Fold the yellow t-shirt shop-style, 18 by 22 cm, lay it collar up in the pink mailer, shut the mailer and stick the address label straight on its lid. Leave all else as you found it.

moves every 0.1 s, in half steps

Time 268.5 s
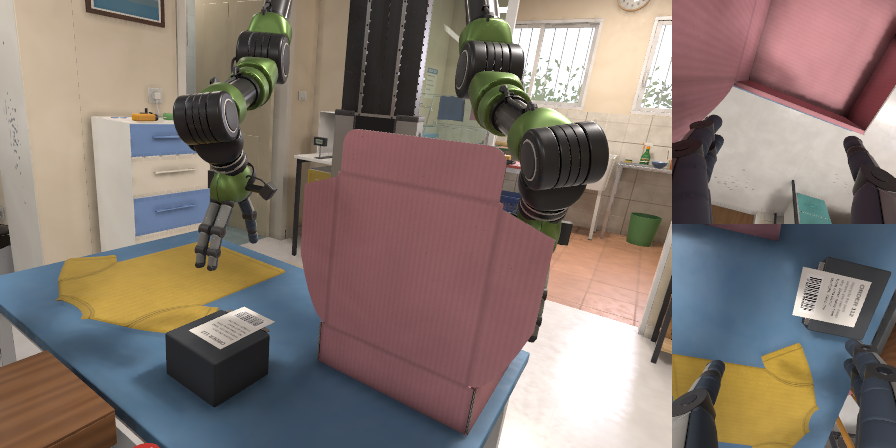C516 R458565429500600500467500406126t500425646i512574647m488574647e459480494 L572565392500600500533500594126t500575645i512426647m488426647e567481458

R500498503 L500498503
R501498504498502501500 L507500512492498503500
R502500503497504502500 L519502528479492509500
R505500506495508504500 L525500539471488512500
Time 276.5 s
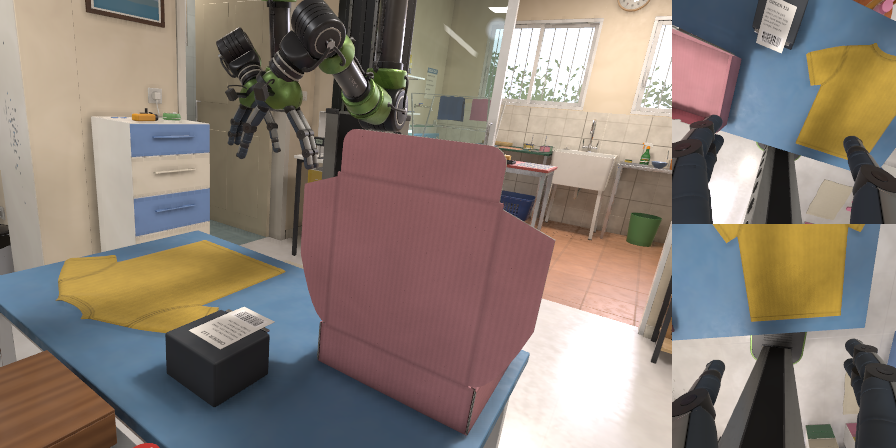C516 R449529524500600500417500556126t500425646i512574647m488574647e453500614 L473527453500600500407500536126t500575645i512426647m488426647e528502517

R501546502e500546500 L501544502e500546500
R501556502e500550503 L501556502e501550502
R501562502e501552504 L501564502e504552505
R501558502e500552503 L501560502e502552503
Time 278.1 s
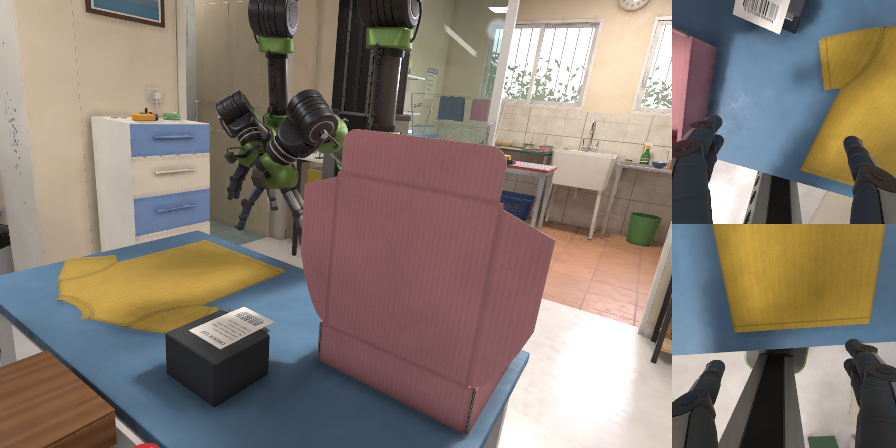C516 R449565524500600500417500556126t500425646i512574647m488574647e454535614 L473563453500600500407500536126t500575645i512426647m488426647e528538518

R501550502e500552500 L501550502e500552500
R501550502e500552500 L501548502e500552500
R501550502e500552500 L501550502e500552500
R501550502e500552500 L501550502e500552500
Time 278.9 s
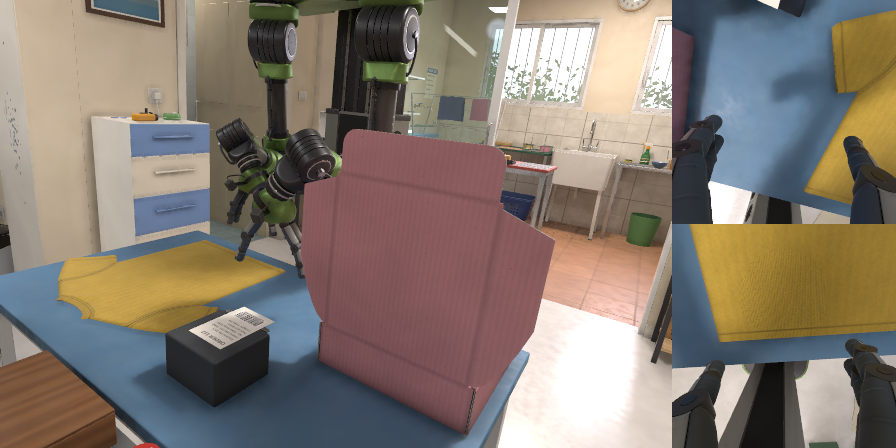C516 R449583524500600500417500556126t500425646i512574647m488574647e453553614 L473580453500600500407500536126t500575645i512426647m488426647e528556517

hold
hold
hold
R503500498t500506500i500494500m500494500 L496500498t500494500i500506500m500506500
R506500495t500512500i500488500m500488500 L489500496t500488500i500512500m500512500
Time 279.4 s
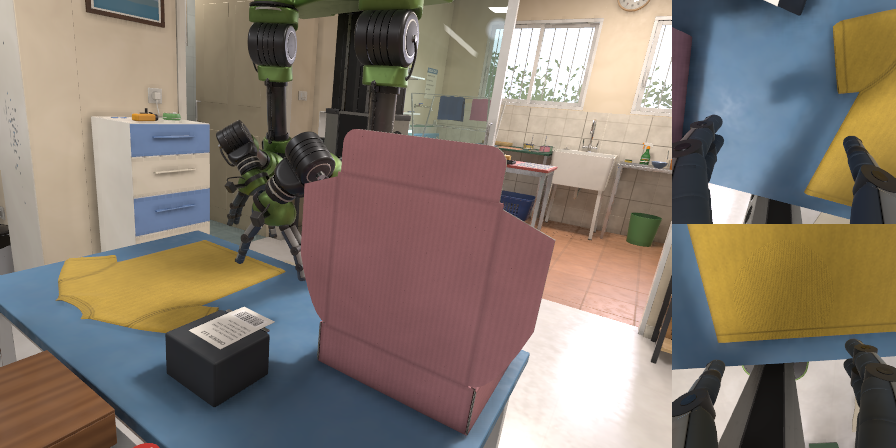C516 R450584524500600500417500556126t500425646i512573647m488573647e453555613 L473581453500600500407500536126t500575645i512426647m488426647e527557517

R508500491t500511500i500489500m500489500 L484500492500498500500t500488500i500512500m500512500
R510502490t500511499i500490499m500490499 L480500490t500489500i500511500m500511500
R513502487t500511500i500489500m500489500 L476500486t500489500i500511500m500511500
R517504486t500511500i500489500m500489500 L473502485500498500500t500489500i500511500m500511500
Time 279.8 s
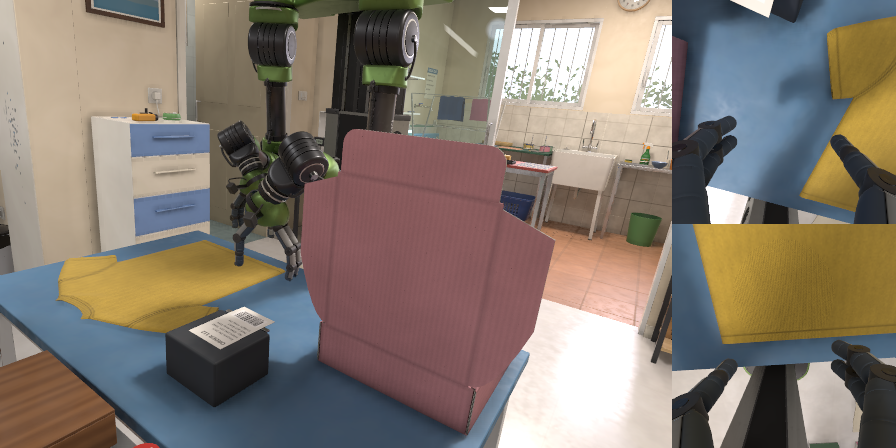C516 R451584522500600500417500556099t500441646i512557647m488557647e452555612 L469581451500600500406500535099t500559646i512443647m488443647e526557514

R519504485500502500500t500512500i500488500m500488500 L471504482t500489500i500511500m500511500
R520506484t500511500i500489500m500489500 L467504480500496500500t500489500i500511500m500511500
R519506482t500511500i500489500m500489500 L464506480t500489500i500511500m500511500
R520508480t500512500i500488500m500488500 L464506480498496501500t500489500i500511500m500511500
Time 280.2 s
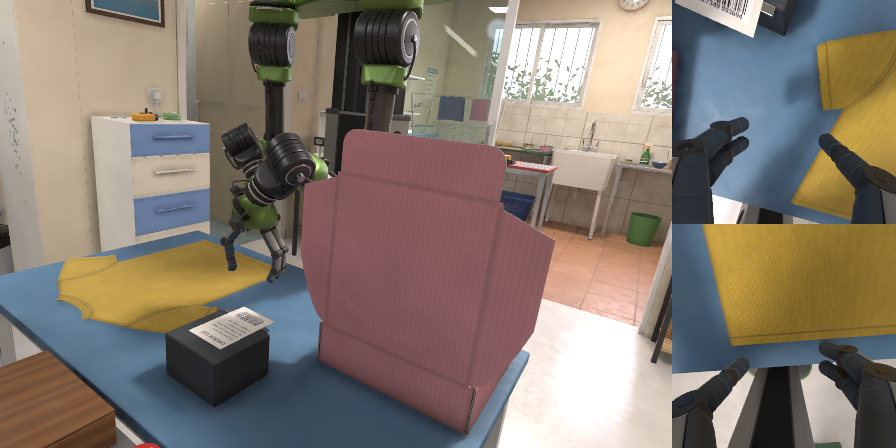C516 R454585519500600501418500557072t500455646i512544647m488544647e451555610 L464582447501600500406500533073t500545646i512456647m488456647e523557509

R519508482t500512500i500488500m500488500 L465508482t500489500i500512500m500512500
R519510482t500504500i500497500m500497500 L467508480498496501500t500489500i500511500m500511500
R519510482t500509498i500493499m500493499 L468510482t500491498i500507499m500507499
R519510482t500504500i500496500m500496500 L468510482500496500500t500497500i500503500m500503500
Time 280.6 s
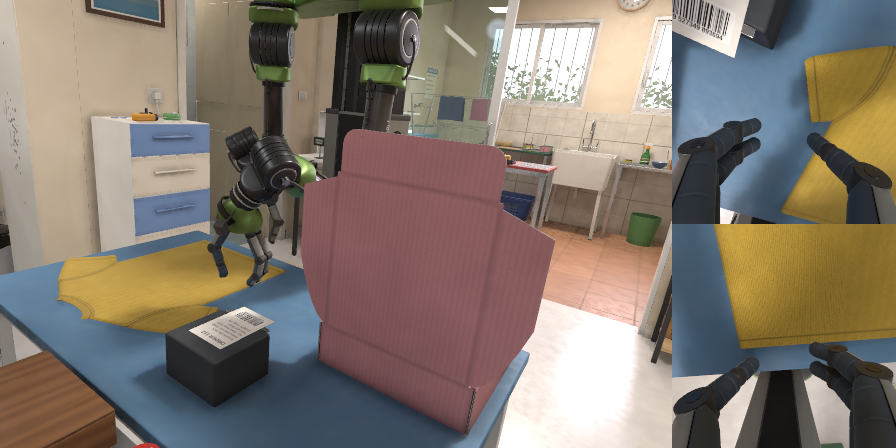C516 R458587515500600501418500557053t500465645i512535647m488535647e450556607 L458584444500600500405500531048t500533646i512468647m488468647e520557505

R518512484498502501500t500509498i500493499m500493499 L468512482t500491498i500507499m500507499
R518512484t500520494i500484496m500484496 L468512482500496500500t500483495i500514497m500514497
R517514486t500504500i500497500m500497500 L469514483t500495499i500504499m500504499
R517512486t500494502i500502501m500502501 L472514484t500506502i500496501m500496501
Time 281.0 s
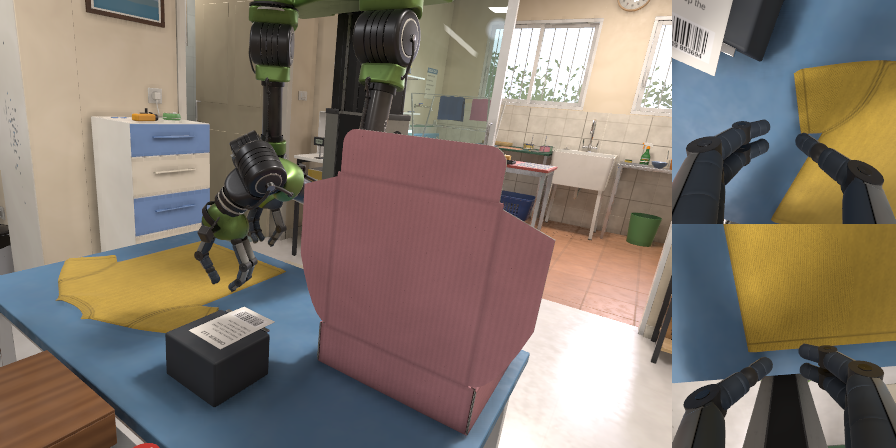C516 R460589512499600500418499557028t500479642i512524645m488524645e449556605 L453586440501600500404501530027t500521643i512477645m488477645e517556502

R517512486i500507502m500507502 L472514484500498503500t500511503
R516514485499502498500 L472514484500496503500
R515514486 L472516484
R514516489 L473516485500496500500
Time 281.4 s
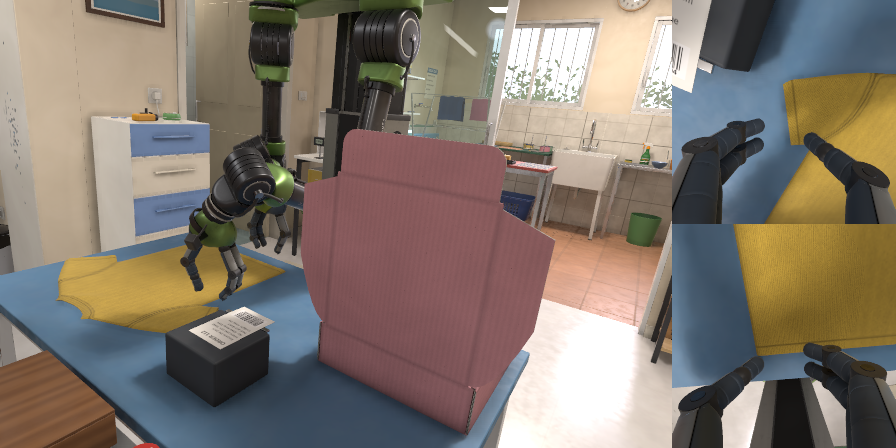C516 R463591509500600500419500558043t500469645i512529646m488529646e448556603 L447589437500600500404500528043t500530645i512471647m488471647e514555499

R514516489500500500500 L475518484
R514518489 L477522487
R513518490 L480522488
R511516491 L483522491
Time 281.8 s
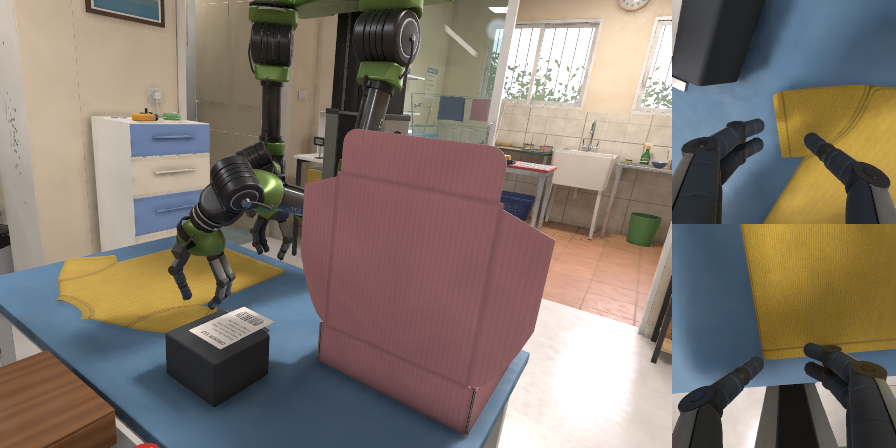C516 R466594507500600500419500558043t500469645i512530646m488530646e448557602 L443593434500600501404500527043t500531645i512470647m488470647e512555496

R509516493 L485522491
R509514495 L487520493
R508512497 L489516496
R504508499 L492512496
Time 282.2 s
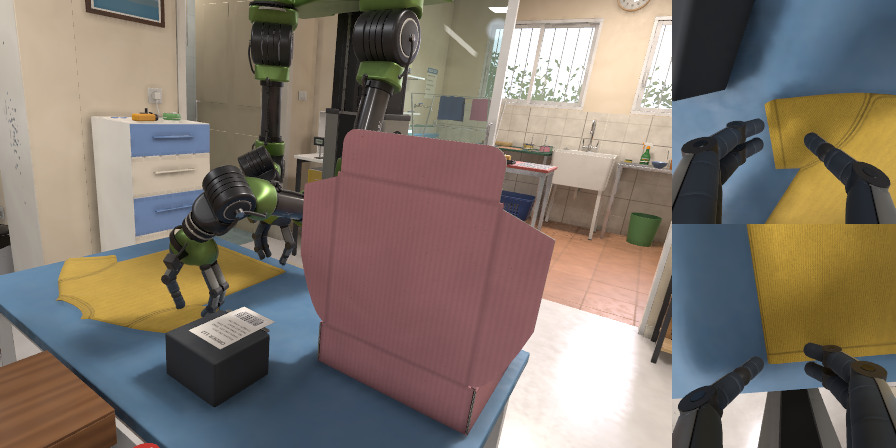C516 R467597506500600500419500558043t500469645i512530646m488530646e448557601 L440597433500600500404500527043t500531645i512470647m488470647e510554494

R502506499
hold
hold
hold
R501504502 L500504503
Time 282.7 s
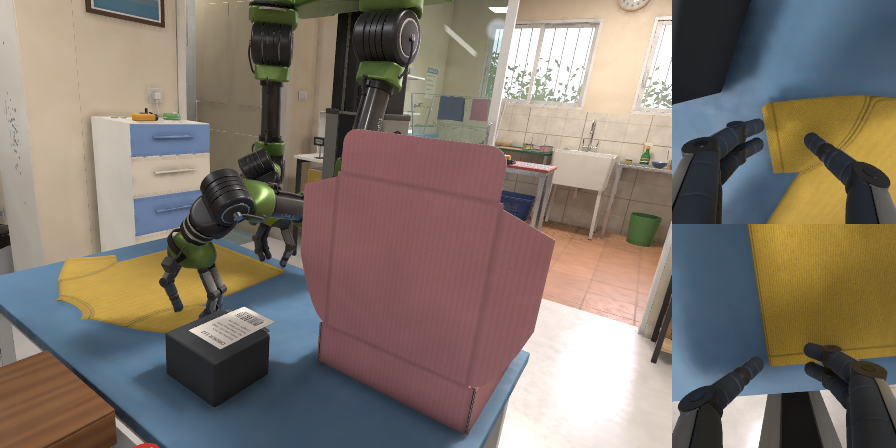C516 R467598505500600500419500558043t500469645i512530646m488530646e448557601 L440598432500600500404500527043t500531645i512470647m488470647e510554494

R501510502 L500510503
R500516503 L498518504
R500518503 L498520501
R500518503 L498520501
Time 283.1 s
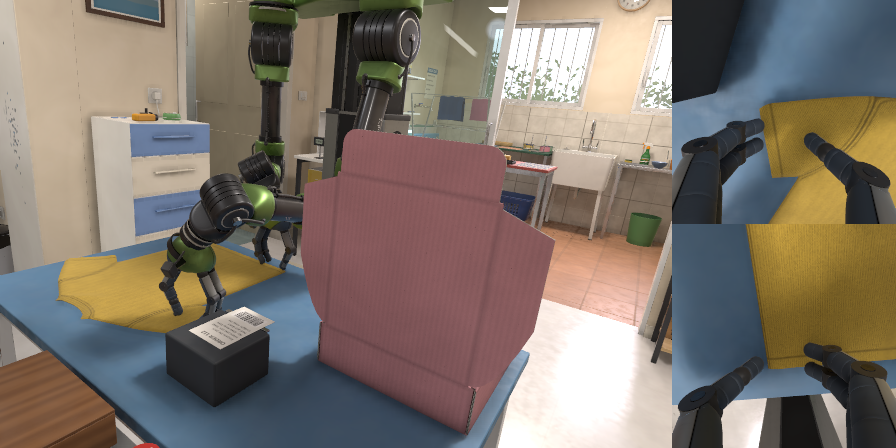C516 R467600506500600500419500558043t500469645i512530646m488530646e448557601 L439600432500600500404500527043t500531645i512470647m488470647e510554494

R500516503 L498516501497502500500
R501510502
R501506502
hold
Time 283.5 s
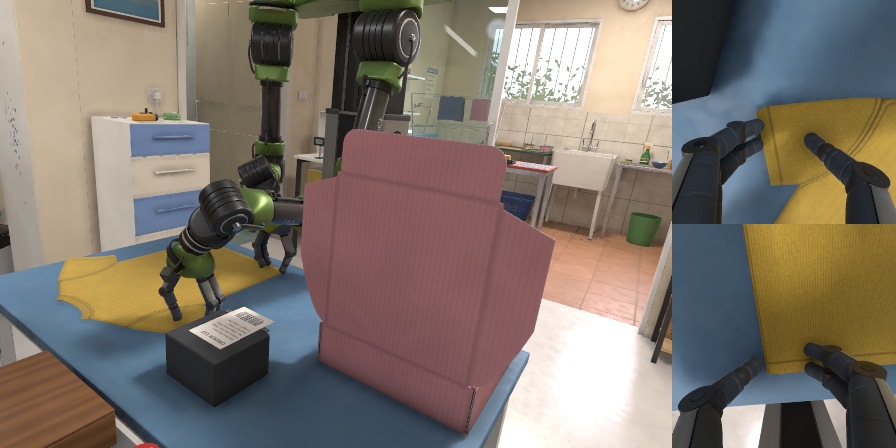C516 R467603506500600500419500558043t500469645i512530646m488530646e448557602 L439603432500600499404500527043t500531645i512470647m488470647e510554495

hold
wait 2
R501500502 L501502502
R501504502 L501504502
R501506502 L501506502
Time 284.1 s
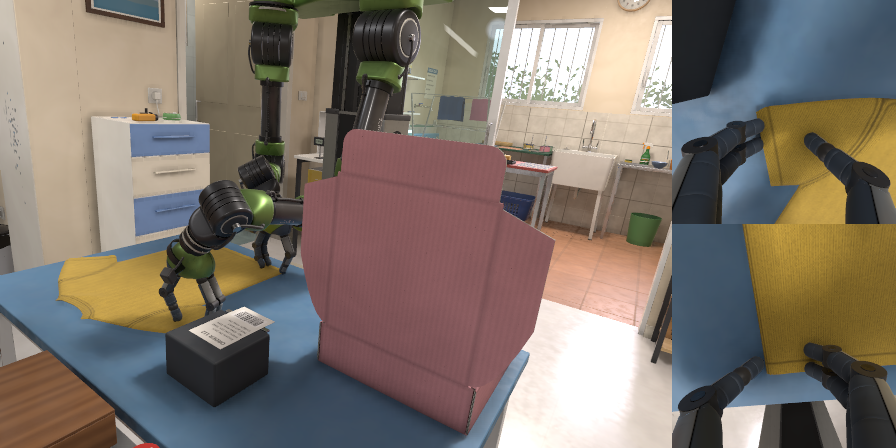C516 R467603506500600500419500558043t500469645i512530646m488530646e448557602 L439603432500600499404500527043t500531645i512470647m488470647e510554495

R500506503 L501506502
R500506503 L501506502
R500506503 L500506503
R501506502
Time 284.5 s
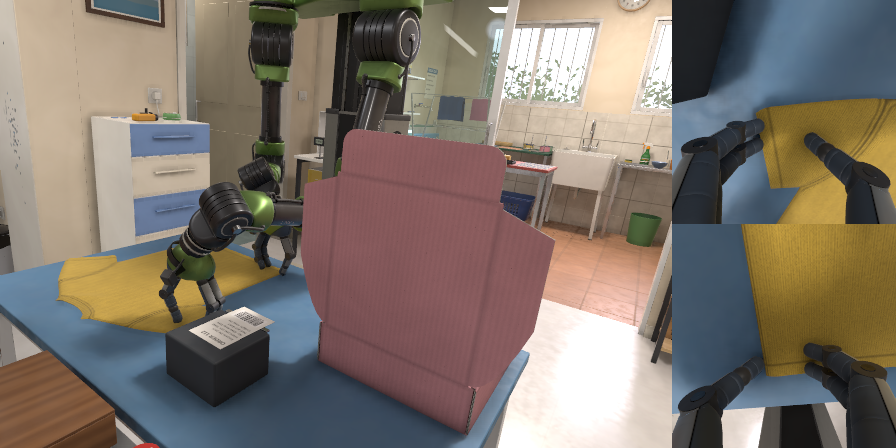C516 R467604506500600500419500558043t500469645i512529646m488529646e448557602 L439604432500600499404500527043t500531645i512470646m488470647e510554495

hold
hold
Ri500501501m500501501
Lt500501501
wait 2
R500506503t500505500i500495500m500496500 Lt500495500i500505500m500505500
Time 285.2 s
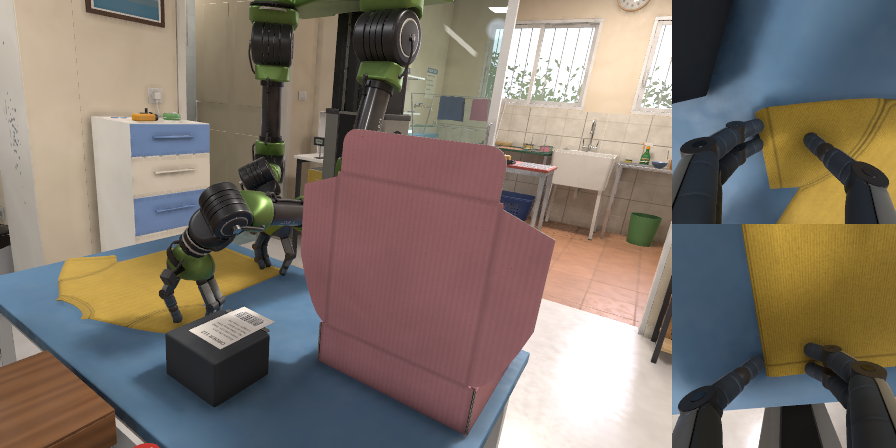C516 R467604506499600500419499558043t500469645i512530646m488530646e448557601 L439604432500600499404500527043t500530646i512470646m488470647e510554495

R498504504 L500504503
R497504505t500505500m500495500 L497504502t500495500m500505500
R497504505t500505500i500495500m500496500 L497504502t500495500i500505500m500505500
R497504505t500505500m500496500 L495504504t500495500m500505500
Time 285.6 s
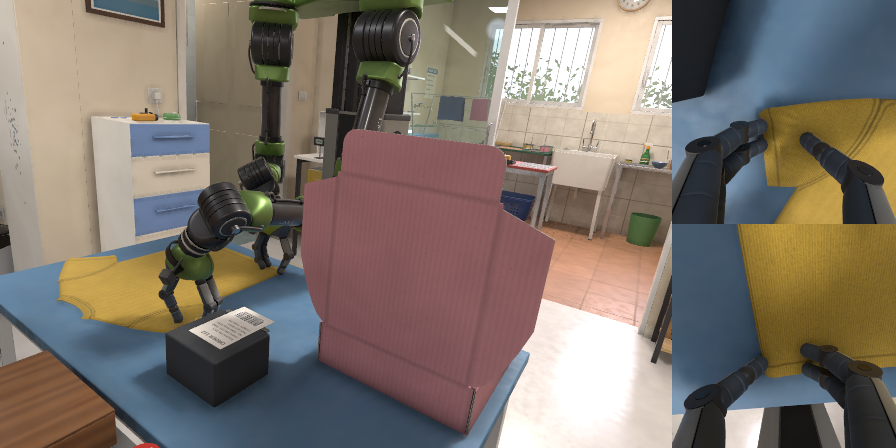C516 R467604506500600500419499558035t500474645i512526646m488526646e448557602 L438604432500600499404500527034t500526645i512474646m488475647e510554494

R497504505t500505500i500496500m500496500 Lt500495500i500504500m500505500
R497504505t500505500i500496500 L497506505t500495500i500504500m500505500
R495504504t500505500i500496501m500496501 L495506504t500495500i500504500m500505500
R497504505t500505500i500496501 Lt500496500i500504500m500505500
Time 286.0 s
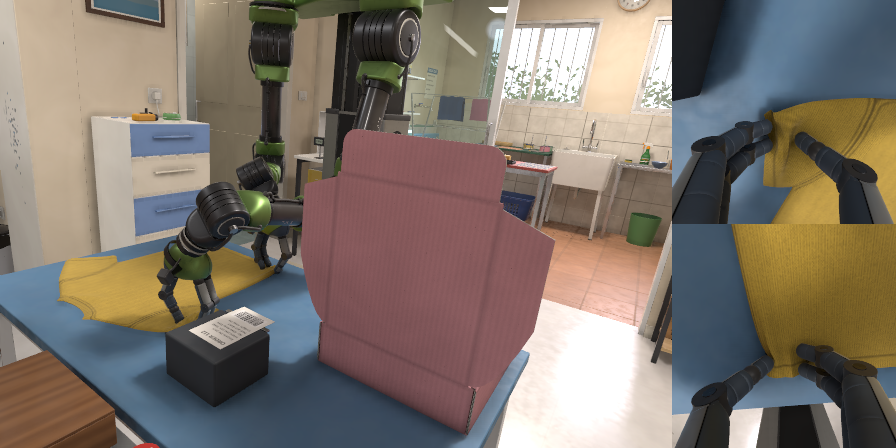C516 R466604507500600500419500558024t500481645i512521646m488522646e448557603 L437604433500600499404500527022t500520645i512480646m488481647e510554494

R497504505t500505500i500496501m500496501 L495504504t500496501i500504501m500505500
R497504505t500505500i500495500m500496500 Lt500496501i500504501m500505500
R497506505t500505500i500495500m500495500 L495506504t500496501i500504501m500505500
R497504505t500505500i500495500m500495500 Lt500495500i500505500m500505500
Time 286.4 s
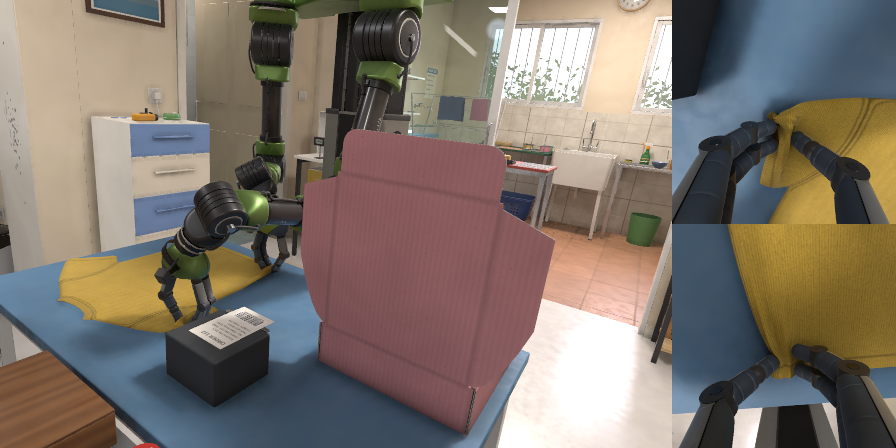C516 R465604507500600500419500558013t500487645i512516646m488517646e448556603 L436604433500600499404500527013t500515646i512484647m488487647e509554494

R495504507t500505500i500495500 L497506505t500494500i500505500m500506500
Rt500505500i500496500m500496500 L498506504t500494500i500505500m500506500
Rt500505500i500496500m500496500 Lt500495500i500505500m500506500
R500506503t500505500i500496501m500496501 Lt500495500i500505500m500506499
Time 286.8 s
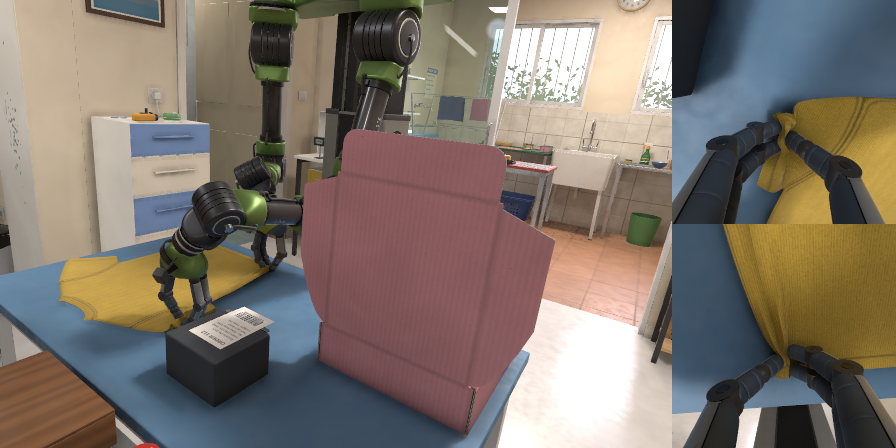C516 R464604508500600500419500558004t500491646i512512646m488513646e448556604 L435604433500600499404500527001t500509646i512489647m488491648e509554494

Rt500506499i500496500m500496500 Lt500500499i500505500m500507499
Rt500502499i500495500m500495500 Li500505500m500508499
R501506502i500499500m500494500 Li500506500
L501504502i500506500m500503499
